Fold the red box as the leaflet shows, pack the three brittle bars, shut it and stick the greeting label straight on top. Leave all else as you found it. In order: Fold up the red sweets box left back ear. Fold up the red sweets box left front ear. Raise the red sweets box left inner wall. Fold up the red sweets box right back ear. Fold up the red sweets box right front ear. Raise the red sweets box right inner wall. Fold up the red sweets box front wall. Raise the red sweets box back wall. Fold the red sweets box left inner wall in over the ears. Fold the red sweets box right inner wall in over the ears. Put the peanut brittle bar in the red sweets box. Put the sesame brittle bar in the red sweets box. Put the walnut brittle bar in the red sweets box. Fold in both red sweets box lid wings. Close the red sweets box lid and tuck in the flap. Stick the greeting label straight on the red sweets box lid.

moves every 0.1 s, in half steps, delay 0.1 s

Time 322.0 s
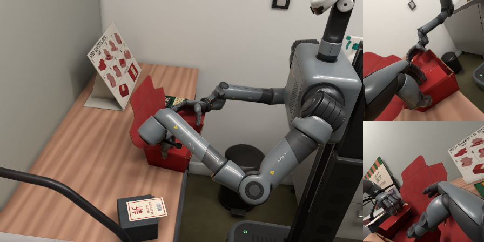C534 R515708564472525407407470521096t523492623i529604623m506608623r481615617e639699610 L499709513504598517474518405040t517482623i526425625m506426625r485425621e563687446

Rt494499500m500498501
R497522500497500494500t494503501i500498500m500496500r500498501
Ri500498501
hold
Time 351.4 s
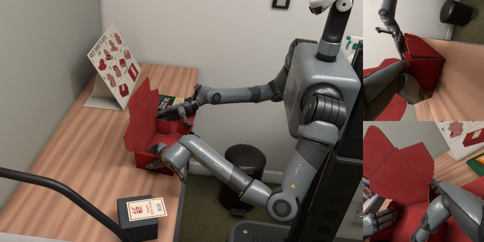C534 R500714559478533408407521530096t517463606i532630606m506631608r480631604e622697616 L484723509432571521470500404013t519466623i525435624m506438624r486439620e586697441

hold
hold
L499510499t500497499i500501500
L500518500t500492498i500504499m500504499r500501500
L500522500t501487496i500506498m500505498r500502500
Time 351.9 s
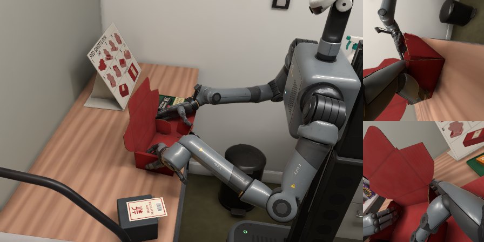C534 R500714559478533408407521530096t517463606i532630606m506631608r480631604e622697616 L484723509432570521471500404014t517467623i525435624m506438624r486438621e586697441

L499526499500500500500t502487496
R501502499 L499528499t503486496i500505499m500505499
R504504496 Lt503486496i500505499m500503500r500502499
R506504494 L500528500
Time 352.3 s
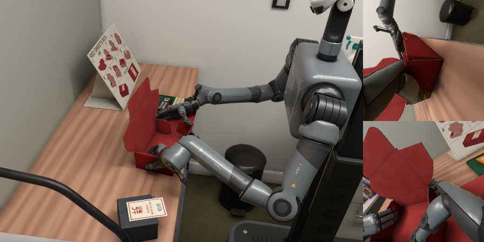C534 R500713559478533408407521530096t517463606i532630606m506631608r480631604e622697616 L484724509432571520472500404010t516466623i525438623m506440623r486439621e586697441

R506504494500500500500 Lm500503499
hold
hold
Ri500498502
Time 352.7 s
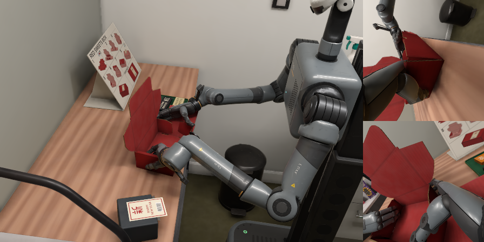C534 R502714559477533409407520531096t517463606i532631605m506632607r480631604e624698615 L484724509433571520472500404009t515465623i525439623m506440624r486441620e586697441

Ri500497502
Ri500497503
R496508496503500506500
R499512496504500513500i500497503
R499516496504498515500t499500500i500496503
R497514494506498517500 L499526496
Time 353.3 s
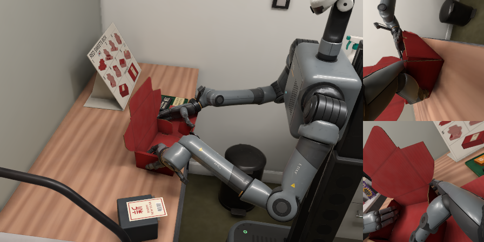C534 R502714559475534409407517532096t518463606i532631605m506631607r480631604e625698615 L484724509433571520472500404009t515465623i525439623m506440624r486441620e586697441

R496510493t494501500
Rt492501500i500496502
Lt503488496
Rt490501500
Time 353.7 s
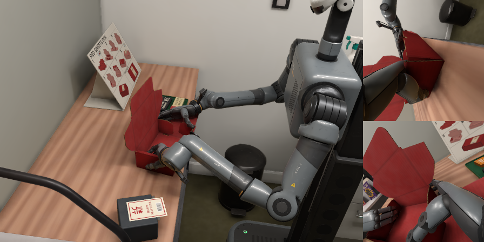C534 R502716559473533409406511532096t525462606i532630607m506631607r480631604e626698615 L484724509433572519472499404008t515464623i525440623m506440624r486441620e586697441

Rt489501500 L497524497
Rt488502500 L497514497t503490496i500501499
Rt488504502i500500501m500497503r500497503 L499504496t503490497
R498508493t492506504i500501500m500495505r501495504 L497504497t503491497i500501500m500502499r500500501
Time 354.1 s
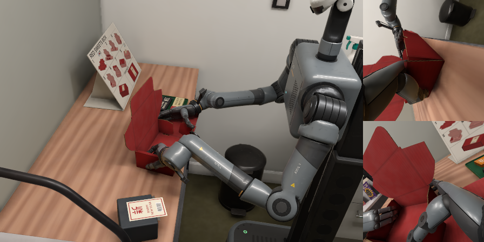C534 R502716559473533409406511532096t524462606i532628607m506631607r480631604e625698615 L484724509433572519472499404007t515464622i525440623m506440624r486441620e586697441

R500508497t494505503m500495504r501495504 L499504499i500502500m500503499
R501508501i500501499r500497503 Lr500501500
R500508503t494505503m500498501 Lr500502499
Rt494502501i500498501
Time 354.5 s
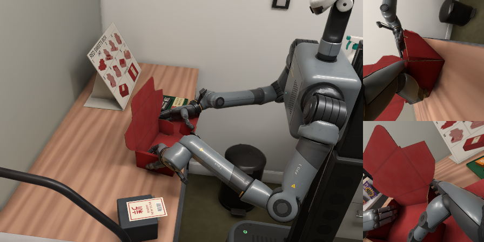C534 R502716559474534409406511531096t524464607i532630606m506626612r480625609e625698615 L484724508432571520471500404007t515464622i525440623m506440624r486440621e586697440

Rt493505503i500496503m500498501
Rt493508505i500494504m500497501 Lt502491498i500501500
Rt493507505i500496503m500498501r500497502
Rt493505503r500496503
Lt502487496i500504499m500504499
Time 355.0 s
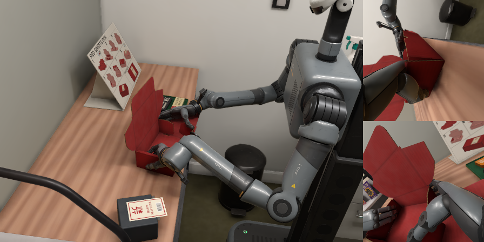C534 R502716559474534410406510531096t524465608i531627608m506624613r480624610e626698616 L484724508432571520472500404007t515464623i525440623m506441624r486441620e586697441

Rr500499501 L496504499507502496500t504476489i499510496m500508497r500503499
Rr500498501 L496500499511502491500t506466482i499516493m500511495r500505498e497502506
L497500497514502491500t506466482i499514494
L497500497515502493500i499514494m500511495
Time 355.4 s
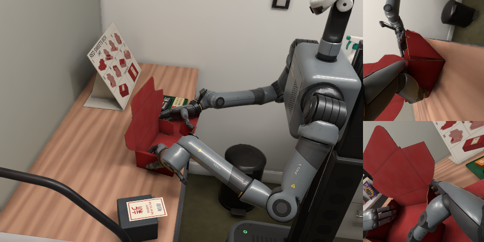C534 R502716559474534410406510531096t524465608i531627609m506623613r480622611e626698615 L484724508435573522472504404004t515462622i524443623m506441624r486441620e586697441

L496500499515502496500
L497502500513502498500m500512495
L497502500503502500500
L499502501493502504500
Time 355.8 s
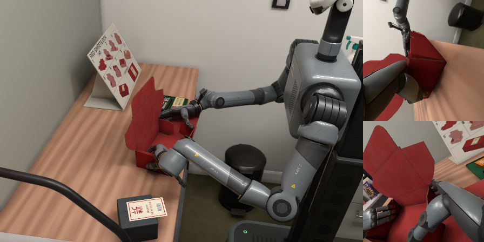C534 R502716559473534410406510532096t524465608i531627609m506623613r480622611e626698615 L484723508438573529471513405003t514462622i524443623m506441624r486439621e586698441

L499502501489500509500
L500502503490500510500
hold
L497502503499500504500
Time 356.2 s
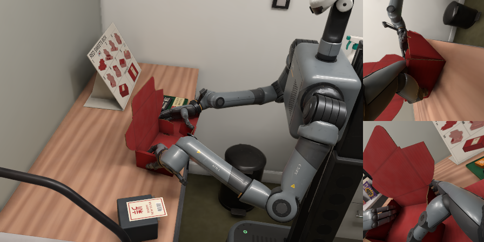C534 R502716559473534410406510531096t524465608i531626609m506623613r480622611e626698615 L484723508435572523471504404003t515462622i524443623m506442624r486440620e586697441

hold
hold
L499506501502500513500t506469485i499512495m500511495
L500510503500500523500t505475489i499509497m500509496r500504498
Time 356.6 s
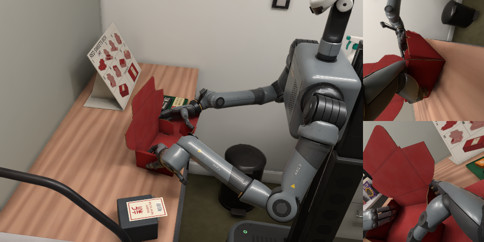C534 R502716559473534410406510531096t524465608i531626609m506623613r480622611e626698616 L484723508434572522471503404003t515462622i524443623m506442624r486441620e586697441

L500516500500500517500t504478491i499507498m500508497r500504499
Rt493505503 L497526500502502510500t504480492i500505498m500507497r500502499
Rt493505503 L497534500t503482493i500504498m500506497
L497540500t504483493m500505497r500501500
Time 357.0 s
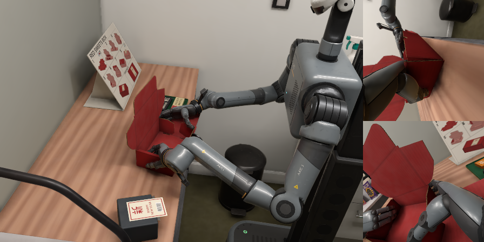C534 R502715559473534410405509531096t524465608i531626609m506623613r480622611e626698615 L484723508429567521471500404004t515463623i524443623m506442624r486441620e588698441

Rt493505503m500499501 L497542500t504484494m500505498
L499544499m500504498
Ri500498502 L499544499t504485495i500503499
Rt492504503 L499544499
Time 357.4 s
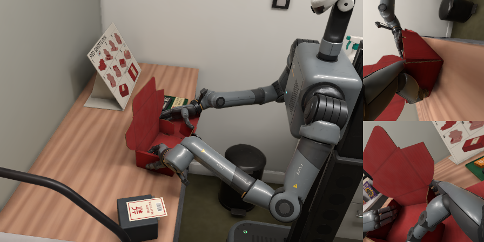C534 R503716559474534410406510531096t525467609i531626609m506623614r480622611e626698615 L484724509430568520472499404005t515464623i524443623m506442624r486441621e588698441

Rt492504503i500497502m500498501
Rt492505503
Rt492506503i500497502m500497501 L499530496t503485495
Rm500498501 L500520497
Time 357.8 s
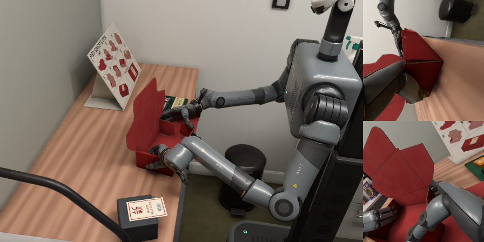C534 R503716560474533409406511531096t525467610i531624611m506622615r480622612e626698616 L484724509430569519473499404005t515464623i524443623m506442624r486441621e587698441

Rt492505503 L500518497t504486495
Rt492504503i500499501
Rt492504502
R496510496t492503502
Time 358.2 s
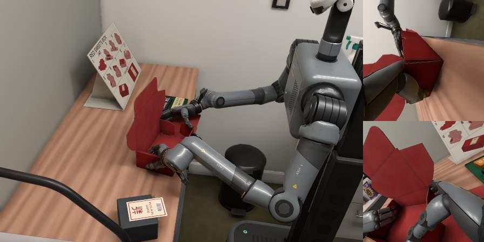C534 R503716560473533410406510532096t525468610i531623612m506621615r481621612e626698616 L484724509429568520472499404005t515464623i524443623m506442624r486441621e588698441

Lt502489497i500502500m500503499
Rt492503502i500499500m500500501 L499512496t501496499i500501500m500501500r500501500
Ri500501500 L499504496t500501500i500499500m500499500r500499500
Rt492503501i500501500 L497500497t500501500i500499500m500499500r500498500
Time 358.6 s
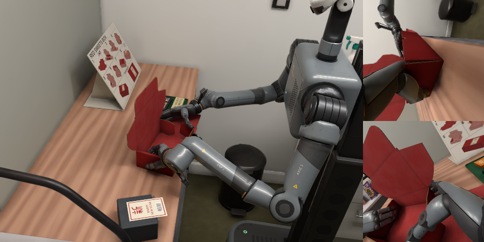C534 R502715560474533410406510531096t525467609i531623612m506621616r481621612e626698616 L484723509429567520472499404006t515465623i524442623m506442624r486441621e588698441

Rm500504497r500504497 L493498499t500501500i500498500m500498500r500497500
Rt492503502 L490498499t500502500i500497500m500497500r500497500
Rm500499500r500501500 L489500500t500504500i500496500m500496500r500496500
Rt492504502i500499500r500499500 Lt500505500i500496500m500495500r500496500
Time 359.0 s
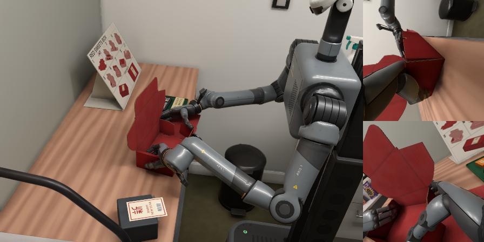C534 R502716559474534409405510531096t525467609i531625611m506624614r480624610e626698616 L483722509427565522471500404011t516467623i525440623m506440624r486439621e588698440

Rt492505503i500498501 L496502501i500497501m500496500
Rt492504503r500499500 Lt501502500r500498500
Rr500501500 Lt501501500i500498501
R497506500501500504500t492504502 Lt501497500i500500501m500503500r500502500
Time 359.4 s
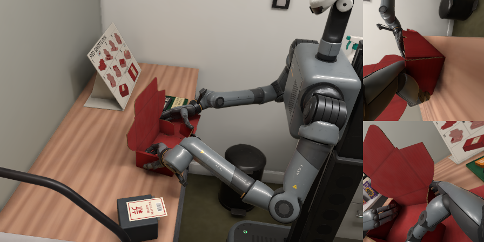C534 R502716559474534409405510531096t525467609i531624612m506621615r480623610e626698616 L482722509427565522471500404020t516471623i525436624m506435624r486435621e588698441

R493494507497500492500 Lt500495500i500503500m500505500r500504500
R489478517494500480500t492503502 Li500504500m500505500r500504500
R495464540496500485500m500504498r500501499 Lt500496500i500505500m500505500r500504500
R507460565t499500502i500498502m500498502r500497502 Lt500497500i500504500m500505500r500504500
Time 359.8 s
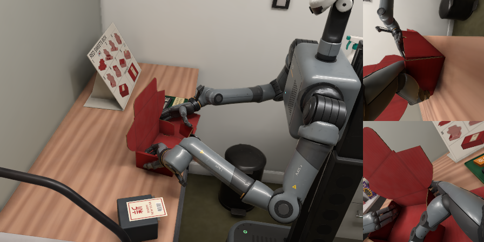C534 R501713561477533408407519530096t518470611i531623612m506621615r480624610e624697618 L482722509427565523470500404013t516468623i525438624m506439625r486438621e588698441

R517458583t500505505i499492506m500492506r501491506 L500506500t500497500i500504500m500505500r500504500
R523454589t500512507i499488508m500488508r501488508 L500510500t500501500i500505500m500500499r500504500
R522452580i499487508m500488507r501489508 L500514500m500499499r500504500
R521458568501498501500t500508503i499488506m500487504r501489506 L500516500t501493498i500503499m500503499r501506500
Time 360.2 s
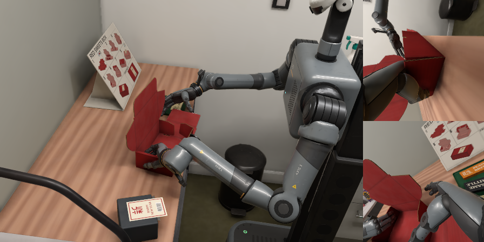C534 R504705575477533408407522531096t517473615i530618616m506617619r481618614e628688629 L482723509427565523470500405008t516466624i525442625m506442625r486442621e588698441

R512474545507492510500i499488505m500488502r501488503 L506516497500494500500t503477492i499509496m500508498r500502499
R505490527513488515500t500502501i499489503m500489501r501487501 L513516498501486501500t505464484i499516492m500511496r500505498
R500494520517486520500t500504502i499492501m500488500r501488500 L520514503501484501500t507462480i499518491m500511495r501507497
R500496520519486521500t500508503i499490500m500488500r501488500 L524514504501486501500t507462480r500506497
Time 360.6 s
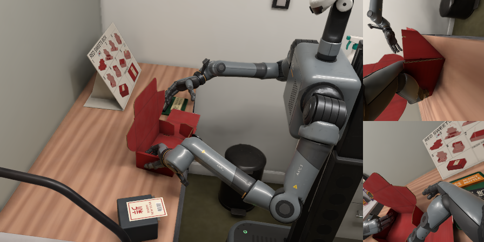C534 R508697589480536409405514527096t517484620i528600625m506599625r483601621e631681635 L483723509427565519475500403004t515465623i524445624m506444624r487443621e590699441

R500496520516486521500t500512503i499490500m500488500r501488500 L524514504500484503500m500511494r501507497
R499496518517486520500t499510502i499489500m500488500r501488500 L523514505501484501500
R499496518517486520500t499510501i499489500m500488500r501488500 L520514505501484501500t508463480r500506497
R500498520517484520500t500512500i499490500m500488500r501488500 L518512504500486503500
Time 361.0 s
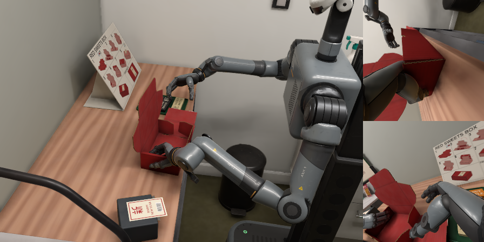C534 R508697593482544412402498518078t517493623i527589625m506586625r484587621e630680636 L487723509425565512485500401003t515464623i524445624m506444624r487443621e597702444

R500496520517486520500t500512500i499489500m500489500r501488500 L513512501497490503500
R500498520517486520500t500511500i499488500m500495500r500495500 L504512501494496503500
R502500521517486520500t500511500i499494500m500496500r500496500 L501512501493498502500
R502500521517486520500t500511500i500496500r500498500 L501512501493500502500
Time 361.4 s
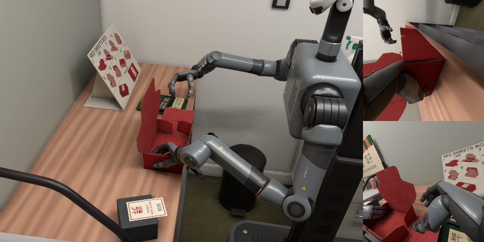C534 R509696598485554418402479504047t517509624i526573625m506571625r485571621e629681635 L490723510424565504493498400003t515464623i524445624m506444624r487443621e601703448

R503502520516484521500t500512500m500499500 L501512501493500502500
R505506521516484521500t500503499i500496499m500499499 L503512503493498502500
R507510521517486520500t501514497i499491497m500496498
R509510520519486521500t500504500i500500499m500501500 L501512501t509463481i498519491m500512495r500504498
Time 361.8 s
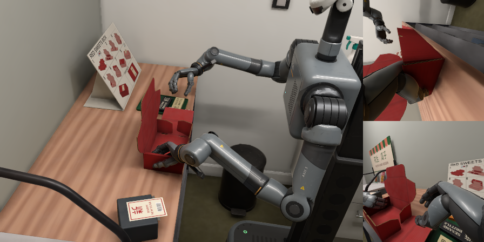C534 R510697602484562423407464490032t517521624i525569625m506569625r485570621e628683634 L490723510423564501493493401003t515464623i524445624m506444624r487444620e601704448

R510514515517486520500t500508499i500498500m500499500 Le507504510
R509516514517486520500t499497501i500505501m500502501
R509518514517486520500i500503501
R509518514517486520500
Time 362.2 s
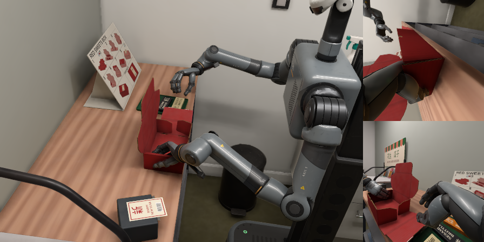C534 R512700606482570431416452474023t517528623i525566624m506568624r485570621e627685632 L490723510423564501493493401003t516464623i524445624m506444624r487444620e601704449

R510518513517486520500
R510518510517486520500
R510518510517484520500
R509518511517484520500
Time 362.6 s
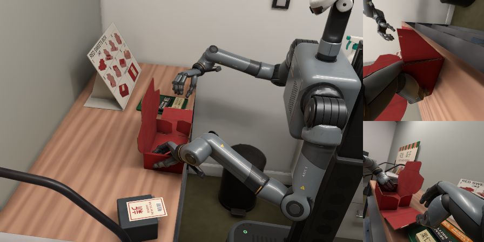C534 R515704609478575438427445459028t516525623i526569625m506569624r485570621e627686631 L490723510423564501493493401003t516464623i524445624m506444624r487444620e601704449

R507518513517486520500
R509518511517486520500
R507520510517486520500
R507520510516486518500
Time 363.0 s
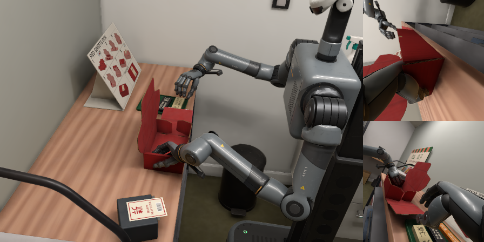C534 R517707612472579446442441444028t516524623i526569625m506569624r485570621e627687630 L490723510423564501493493401003t516464623i524445624m506444624r487444620e601704449

R507520510513488515500
R507520507509492511500
R504520504
R503520503
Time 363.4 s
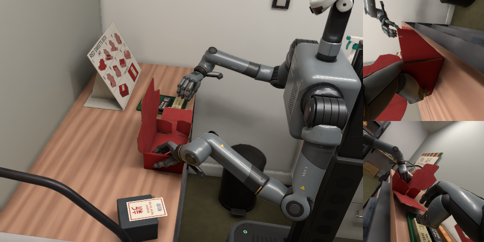C534 R519712614467581451455441433028t516524623i526569625m506569624r485570621e626688629 L490723510423564501493493401003t516464623i524445624m506444624r487444620e601704449

R503522500
R501524499e503500500
R500528497
R499530496 Li499518492m500512494r500503499
